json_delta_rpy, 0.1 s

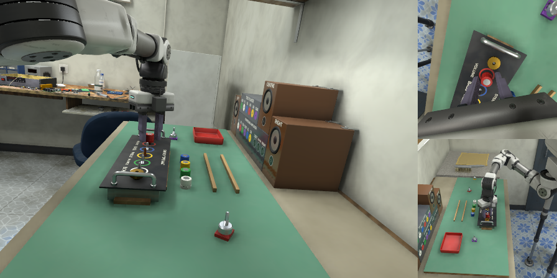R 631 68 69, 0 -1 -100, 89 45 0, 35. Base. Camera 579 -616 272, 29 92 -27, 95 -27 12

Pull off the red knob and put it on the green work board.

{"arm": {"grip": 0.00}}
